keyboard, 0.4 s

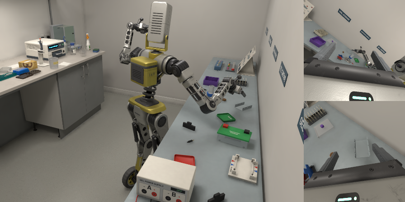R 681 695 1741, 62 60 51, 62 2 -78, 104. L 30 307 2167, 97 7 -24, -19 -43 -88, 110. Base. Camera 833, 1 41 91, 100 -3 0

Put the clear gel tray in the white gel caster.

R> d20 f57 s1 k3 e6 j2 x3
